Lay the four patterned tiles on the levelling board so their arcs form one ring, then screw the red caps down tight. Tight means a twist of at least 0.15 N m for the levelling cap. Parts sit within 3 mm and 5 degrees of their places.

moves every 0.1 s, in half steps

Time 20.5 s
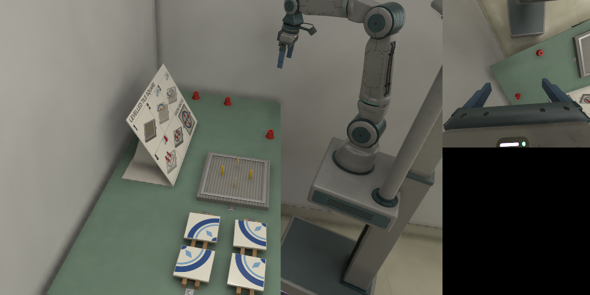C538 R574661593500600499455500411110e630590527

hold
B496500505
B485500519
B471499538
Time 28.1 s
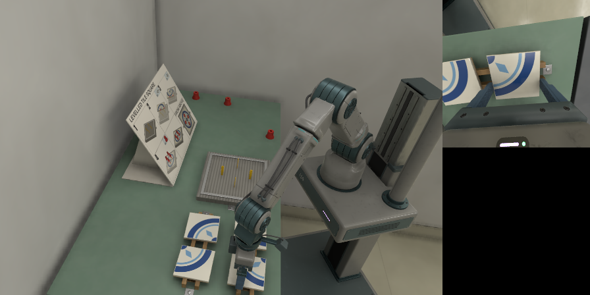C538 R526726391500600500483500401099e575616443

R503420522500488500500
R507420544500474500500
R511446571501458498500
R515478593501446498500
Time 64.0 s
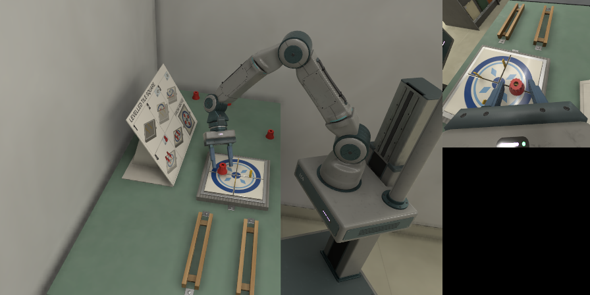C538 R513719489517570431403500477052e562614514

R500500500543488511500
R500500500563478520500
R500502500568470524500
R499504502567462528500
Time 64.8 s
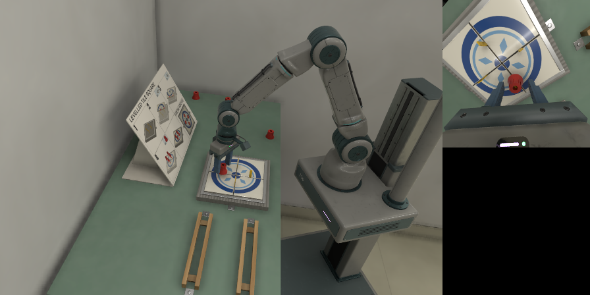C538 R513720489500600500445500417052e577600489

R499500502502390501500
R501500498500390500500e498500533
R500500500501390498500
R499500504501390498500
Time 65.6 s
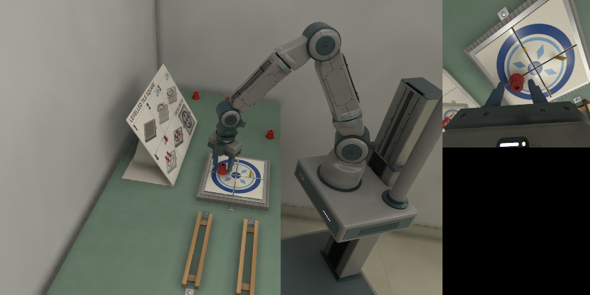C538 R513720489500600500587500451052e576601501

R500500500502390501500
R502500501502390501500
R500500500500388500500
R500502500501388498500e497512541
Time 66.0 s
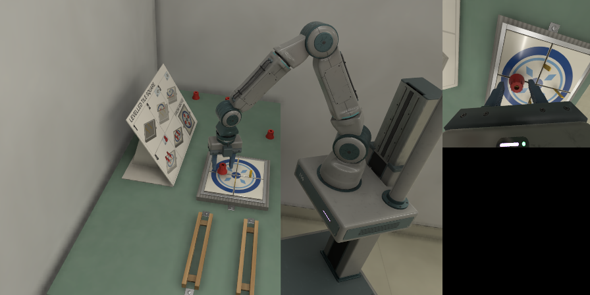C538 R513720489500600500595500532052e576602507

R500502500500390500500
R500500500500390500500
R500500500500390500500
R500500500500390500500
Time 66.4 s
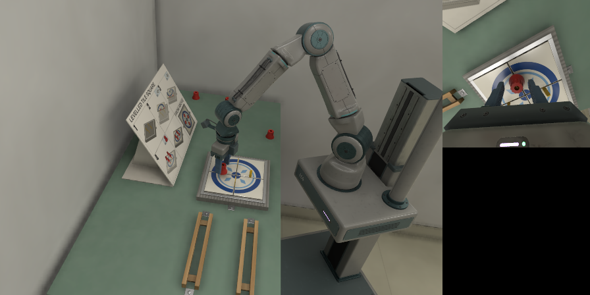C538 R513720489500600500541500591052e575605516

R500500500500390500500
R500500500500414500500
R500500500500458500500
R500500500500488500500
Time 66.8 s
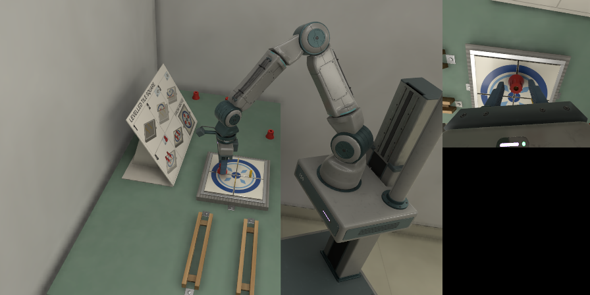C538 R513720489500600500493500600052e575607522

hold
hold
R502500501500502500462
R503500499
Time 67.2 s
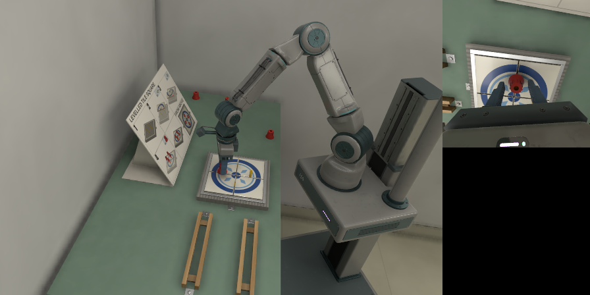C538 R513720489500600500493500600034e575607522

hold
hold
R501502498
R501504498500508500500
R501504498500546500500
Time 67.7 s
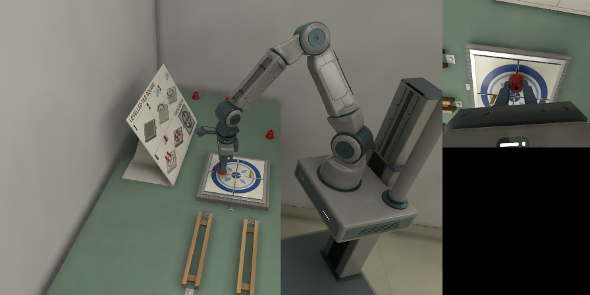C538 R513720489500600500495500600026e575607522

R501504498500588500500
R500504500500608500500
R500504500500614500500
R500504500500614500500
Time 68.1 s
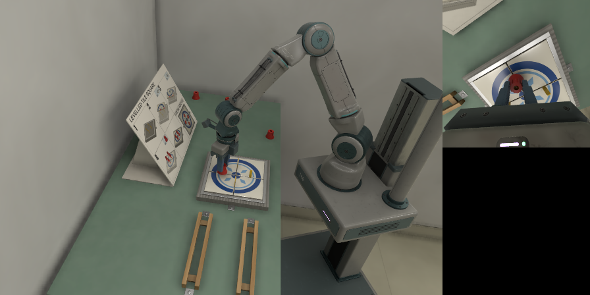C538 R513720489500600500562500578026e575604514

R501504498500614500500
R501502498500614500500
R501502498499614502500
R501502498499614502500
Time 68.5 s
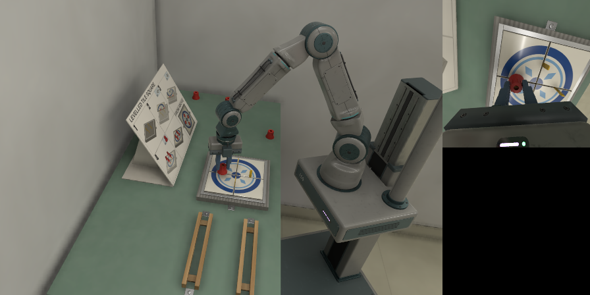C538 R513720489500600500600500507026e576602506

R501502498499614502500
R501500498499614502500
R501500498499614502500
R501500498499614502500
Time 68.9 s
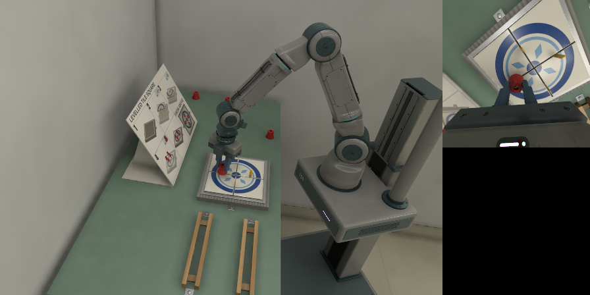C538 R514720489501600500572500430026e576601499

R501500498499614502500
R501500498499612502500
R501500498499612502500
R501500498499614502500
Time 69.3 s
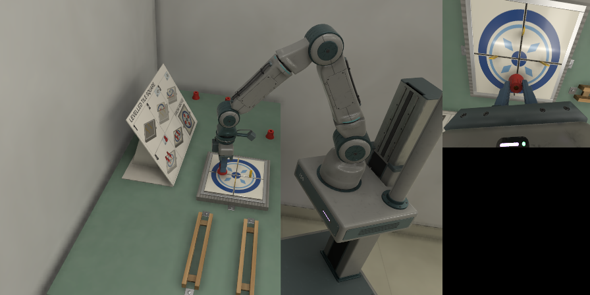C538 R514720489501600500497500400026e576600493

R501500498499614502500e502498480
R501500498499614502500
R501500498499614502500
R501500498499614502500
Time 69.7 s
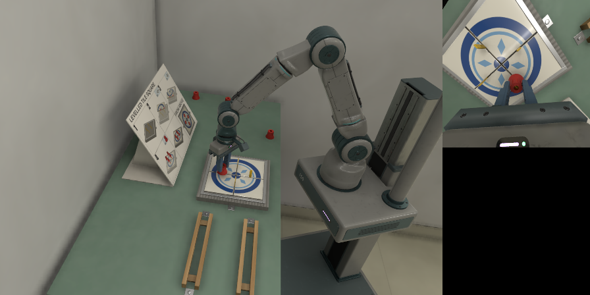C538 R514721489500600500423500436026e576600488

R501500498499612502500
R501500498499612502500
R501500498499614502500
R501500498499614502500
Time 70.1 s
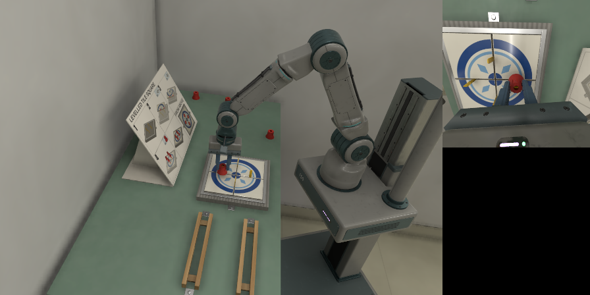C538 R514721489501600500401501513026e576601482

R501500498499612502500
R501500498499612502500
R501500498499614502500
R501500498499614502500
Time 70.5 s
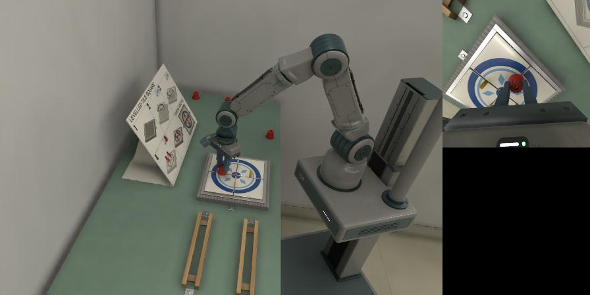C538 R513721489501600500443500582026e576602476

R501500498499614502500e500504473
R501500498500612500500e499508462
R501500498500604500500e499518437
R501498498500566500500
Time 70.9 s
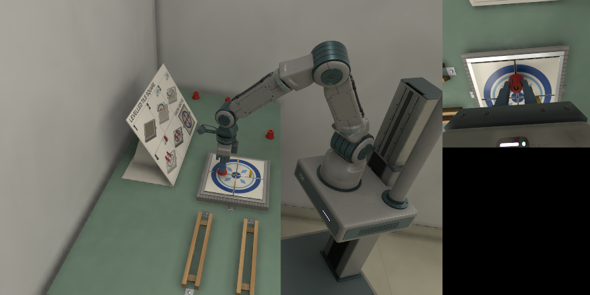C538 R513721489500600500521500598026e576604467

R501498498500524500500
hold
R501498498500500500500
hold
R501498498500492500512e501502492
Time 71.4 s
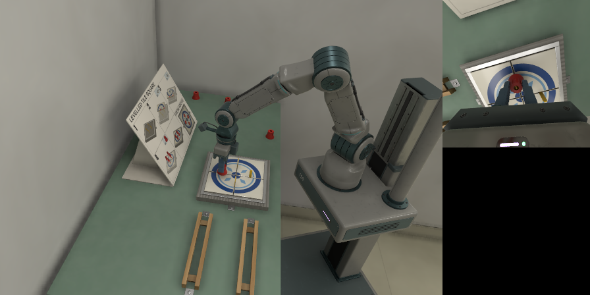C538 R513721489500600500532500595026e576605464

R501498498500452500500e502500492
R501498498500412500500
R501500503500394500500
R501500504500390500500
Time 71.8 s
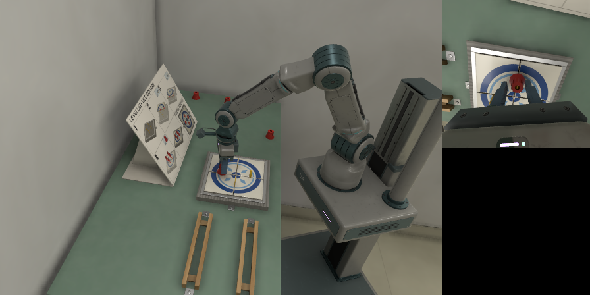C538 R514721489500600500479500598038e576604467

R500500500500388500500
R500500500500388500500
R499500502500390500500
R500500500500390500500
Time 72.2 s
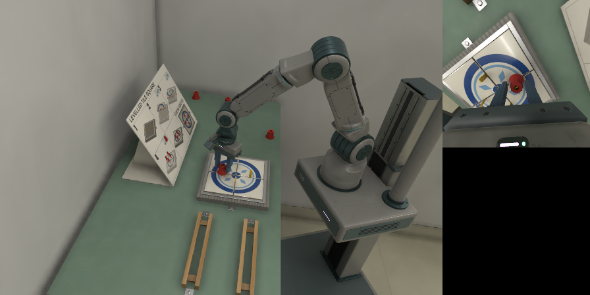C538 R514721489500600500414500551038e576602474

R501500498500390500500
R500500500500390500500
R499500502500388500500
R499500502500388500500
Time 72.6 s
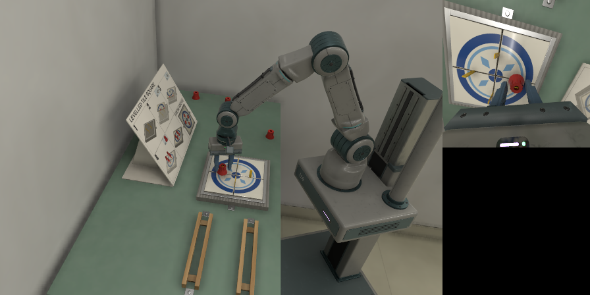C538 R514721489500600500404500471038e576601481

R500500500502390501500
R500500500502390501500
R500500500501390498500
R500500500501390498500
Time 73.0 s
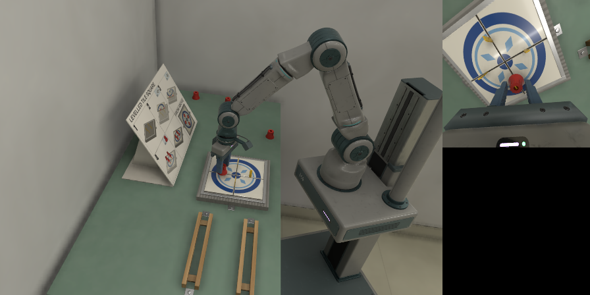C538 R514721489500600500456500410038e576600486

R500500500500388500500
R500498500500388500500
R500498500500390500500
R500500500500390500500
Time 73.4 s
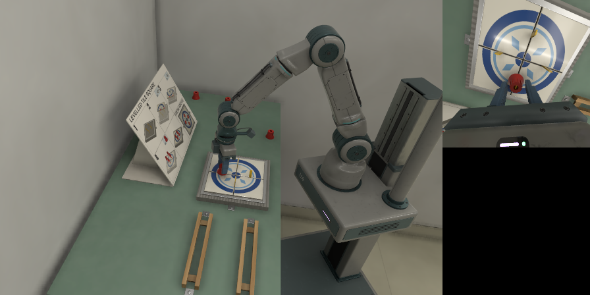C538 R513721489500600500536500407038e576600492

R502502501500390500500
R502500501502390501500
R500500500502390501500
R500500500501390498500
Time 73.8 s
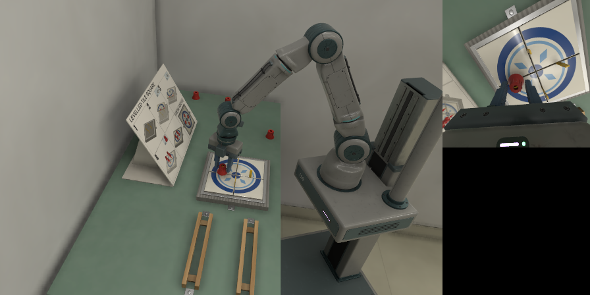C538 R514721489500600500593500463038e576600497

R500500500501388498500
R500500500500388500500
R500500500500390500500
R500500500500390500500
